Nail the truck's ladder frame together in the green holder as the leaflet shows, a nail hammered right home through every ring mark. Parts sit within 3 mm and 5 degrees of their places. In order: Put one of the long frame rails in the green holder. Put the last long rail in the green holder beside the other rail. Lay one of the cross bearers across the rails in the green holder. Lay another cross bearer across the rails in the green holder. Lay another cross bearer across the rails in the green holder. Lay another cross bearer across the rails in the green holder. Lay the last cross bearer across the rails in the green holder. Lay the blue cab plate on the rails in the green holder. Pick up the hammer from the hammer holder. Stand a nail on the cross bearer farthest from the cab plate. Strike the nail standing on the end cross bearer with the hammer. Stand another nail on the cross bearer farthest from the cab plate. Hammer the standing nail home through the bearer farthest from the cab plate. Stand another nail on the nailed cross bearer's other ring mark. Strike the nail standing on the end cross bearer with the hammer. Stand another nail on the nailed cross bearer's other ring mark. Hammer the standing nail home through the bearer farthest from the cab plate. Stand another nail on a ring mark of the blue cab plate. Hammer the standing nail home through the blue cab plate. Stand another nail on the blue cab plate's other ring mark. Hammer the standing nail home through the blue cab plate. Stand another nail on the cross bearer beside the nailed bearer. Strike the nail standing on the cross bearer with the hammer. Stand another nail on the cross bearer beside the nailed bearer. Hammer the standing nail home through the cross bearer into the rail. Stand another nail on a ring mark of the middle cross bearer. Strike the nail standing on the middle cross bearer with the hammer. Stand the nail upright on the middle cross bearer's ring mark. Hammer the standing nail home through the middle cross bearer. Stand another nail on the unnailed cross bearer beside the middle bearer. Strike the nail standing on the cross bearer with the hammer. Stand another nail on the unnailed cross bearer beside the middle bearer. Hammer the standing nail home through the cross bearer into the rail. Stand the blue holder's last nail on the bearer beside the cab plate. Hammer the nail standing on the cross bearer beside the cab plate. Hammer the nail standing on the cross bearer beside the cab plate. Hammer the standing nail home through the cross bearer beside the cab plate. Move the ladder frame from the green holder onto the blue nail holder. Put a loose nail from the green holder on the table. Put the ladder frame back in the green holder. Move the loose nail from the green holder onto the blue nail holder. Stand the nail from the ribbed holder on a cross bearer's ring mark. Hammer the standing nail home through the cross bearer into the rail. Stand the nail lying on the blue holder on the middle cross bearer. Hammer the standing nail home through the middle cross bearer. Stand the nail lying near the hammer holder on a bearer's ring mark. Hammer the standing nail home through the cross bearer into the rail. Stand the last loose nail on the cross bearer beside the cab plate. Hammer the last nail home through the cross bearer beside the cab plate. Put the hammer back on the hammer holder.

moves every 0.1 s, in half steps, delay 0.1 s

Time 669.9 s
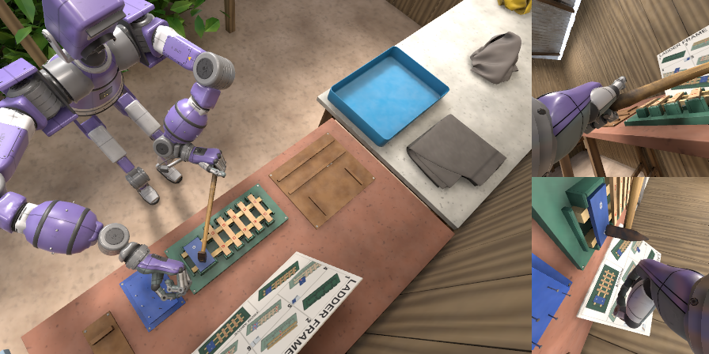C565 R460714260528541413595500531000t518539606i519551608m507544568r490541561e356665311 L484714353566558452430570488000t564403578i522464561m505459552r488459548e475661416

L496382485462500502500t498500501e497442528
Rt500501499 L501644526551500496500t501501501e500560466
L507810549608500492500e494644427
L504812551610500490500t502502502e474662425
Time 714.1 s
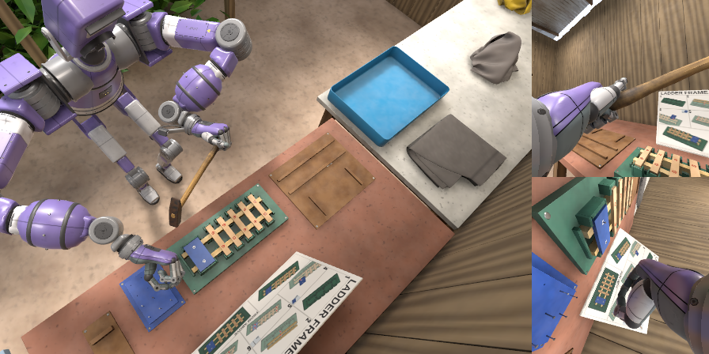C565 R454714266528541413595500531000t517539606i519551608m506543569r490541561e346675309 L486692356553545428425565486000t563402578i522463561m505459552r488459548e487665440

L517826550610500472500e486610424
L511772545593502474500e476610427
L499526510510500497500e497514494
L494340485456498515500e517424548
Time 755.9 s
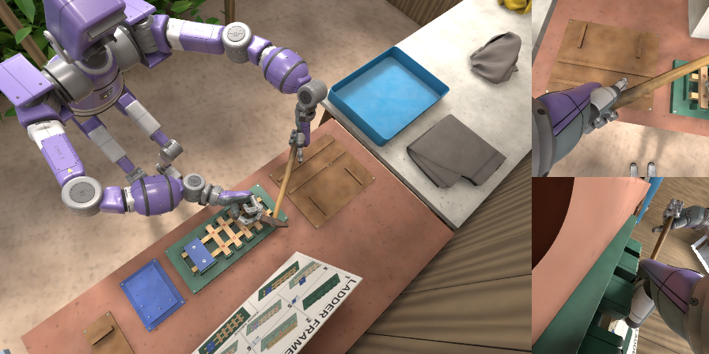C565 R510729318559515420581496559000t517540606i519551608m507544566r490542559e393699323 L531724383431571488429435527000t565404579i522461563m506459552r488459547e491673448

L473522509
L479516506
R500500500 L487512505
L496510502498500500500
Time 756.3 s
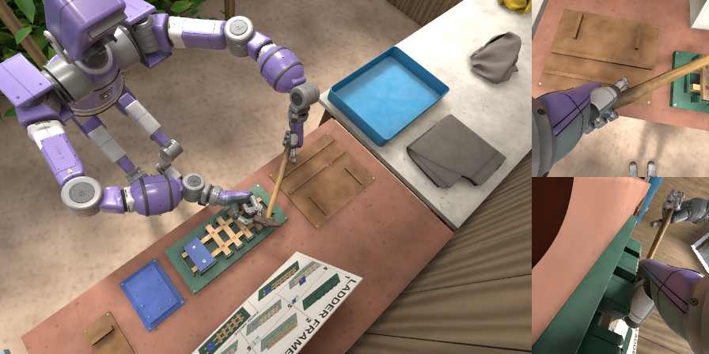C565 R510729317559515420581496559000t517540606i519551608m507544567r490542559e393699322 L525729385431571488429435527000t565404579i522461563m506459552r488459547e492674455

L500508500500500498500
L500504500500500496500
hold
hold
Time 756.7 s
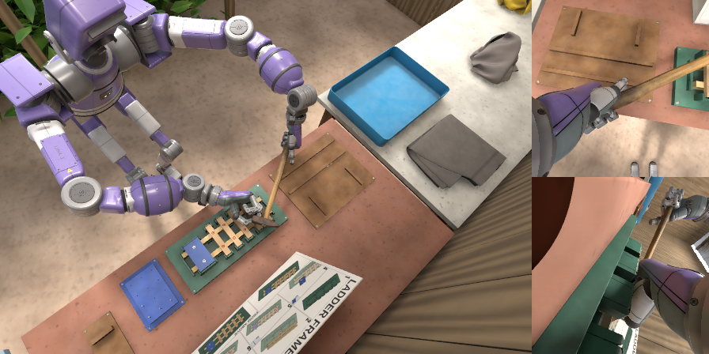C565 R510729317559515420581496559000t517540606i519551608m507544567r490542559e393699322 L525730385432573489427436526000t565404578i522462563m506459552r488459547e492674455

hold
hold
Rt501502499i500499500
Rt500501500i500499500
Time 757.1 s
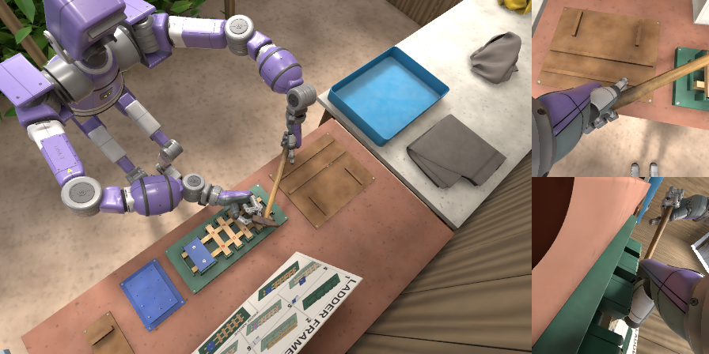C565 R510729318559515420581496559000t517540606i519551608m507544567r490542559e393699322 L525730385432573489427436526000t565404579i522462563m506459552r488459547e492674455

Rt500499500i500501500
Rt500498500i500502500
Rt500497500i500503500
Rt500496500i499505500m500500501r500500501
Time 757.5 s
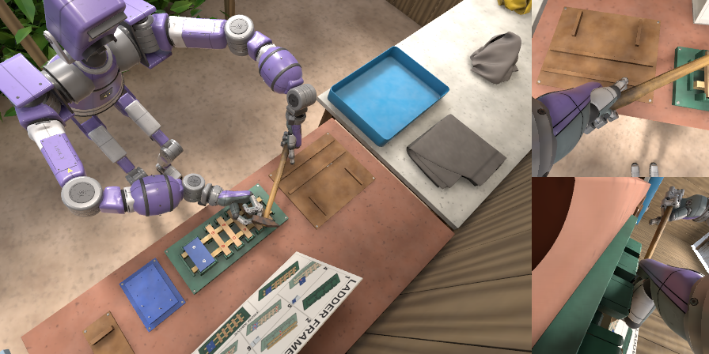C565 R510729318559515420581496559000t517538606i519553608m507544567r490542559e393699322 L525730385432573489427436526000t565404579i522462563m506459552r488459547e492674455

Rt500491502i498510500m500500502r500499504
Rt501494501r500499505
Rt500497500i499506500m500500502r500499505
Rt500500499m499500505r500499503
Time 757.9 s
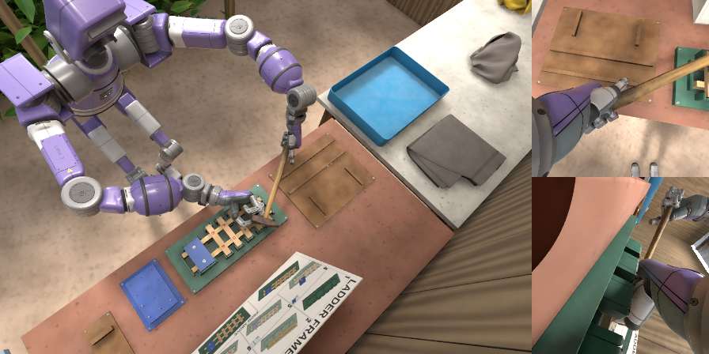C565 R510729318559515420581496559007t518531607i518562608m507544569r490541564e393699323 L525730385432573489427436526000t565404579i522462563m506459552r488459547e492674455

R493498509
R483494524m500499503
R481478528499500506500m500500502r500500501
R486452521494500513500
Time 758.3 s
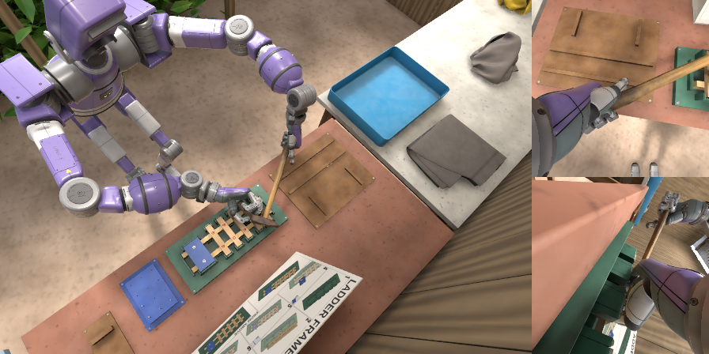C565 R507727321559515421581497559007t517531606i518563608m506543573r490540566e392697321 L525730385432573489427436526000t565404579i522462563m506459552r488459547e492674455

R490438497492500519500
R494442467494500521500e497412492
R495454439494500515500
R493478419
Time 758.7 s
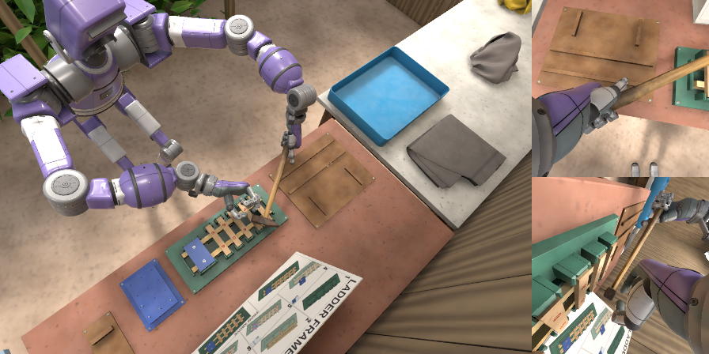C565 R505715316557518420580511559007t517531606i518563608m506544574r490540566e390681319 L525730385432573489427436526000t565404579i522462563m506459552r488459547e492674455

R491500421
R494510445
R497510472 L502498500
R499504490
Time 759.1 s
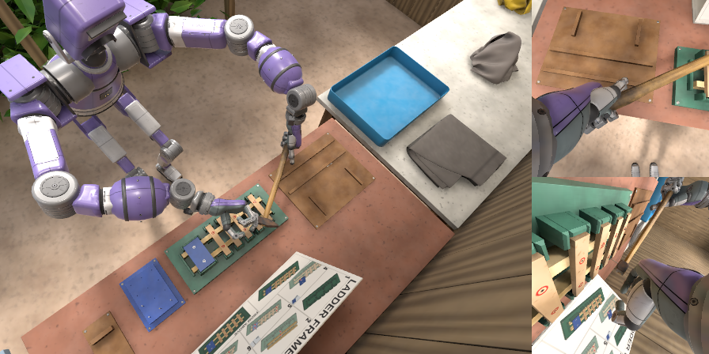C565 R504716303557518420580512559007t517531606i518563608m506544574r490540566e387682317 L525730385432573489427436526000t565404579i522462563m506459552r488459547e492674455

R500500496500502500500
hold
hold
hold
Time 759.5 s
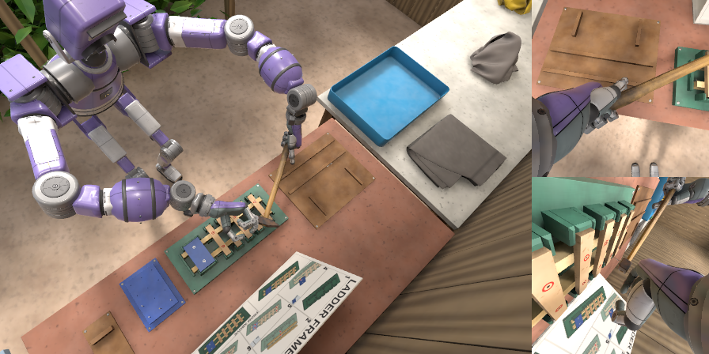C565 R504716303556519419580512558007t517531606i518563608m506544574r490540566e387682317 L525730385432573489427436526000t565404579i522462563m506459552r488459547e491674455

L502500498
hold
hold
hold
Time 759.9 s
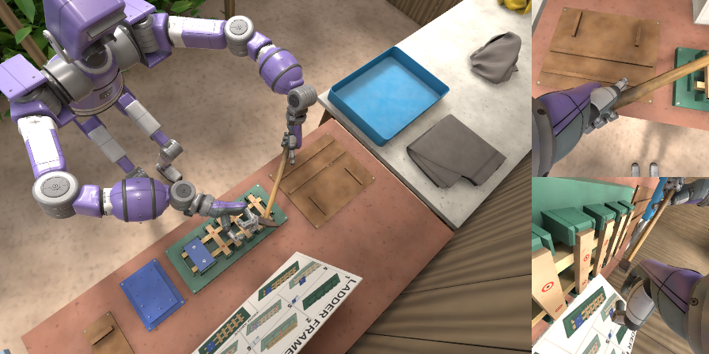C565 R504716303556518419580512558007t517531606i518563608m506544574r490540566e387682317 L525730385432573489427436526000t565404579i522462563m506459552r488459547e491674454

hold
hold
L502498502
L504498504
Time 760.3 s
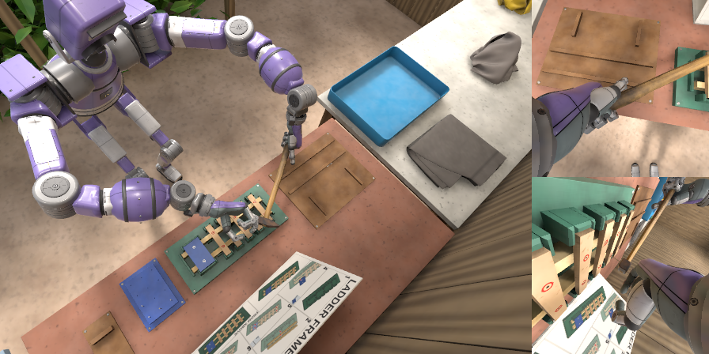C565 R504716303556518419580512558007t517531606i518563608m506544574r490540566e387682317 L525730385432573489427436526000t565404579i522462563m506459552r488459547e491674454

hold
hold
hold
R498504502500500502500
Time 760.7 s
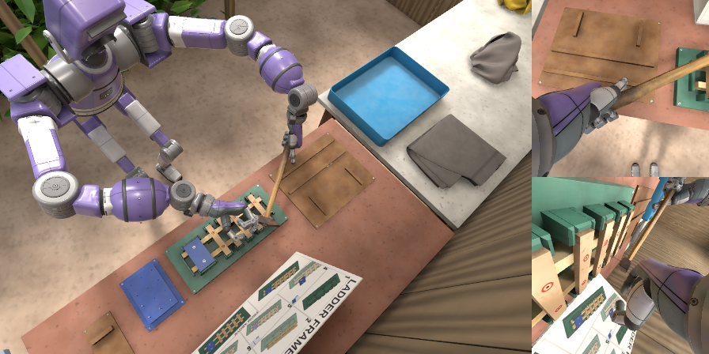C565 R504716303556518419580512558007t517531606i518563608m506544574r490540566e387682317 L526730385432573489427436526000t565404579i522462563m506459552r488459547e491674454

R498506504
R500508502
R500508500502500500500
R500508500
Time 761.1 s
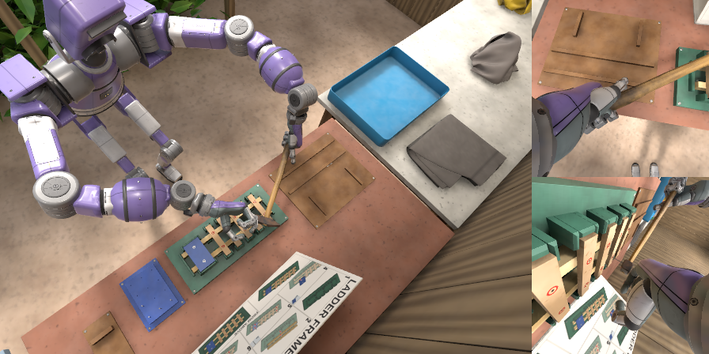C565 R504718303556519419580512558007t517531606i518563608m506544574r490540566e387683317 L526730385432573489427436526000t565404579i522462563m506459552r488459547e491674454

R500506500i500499500
R500508498
R500510498
hold
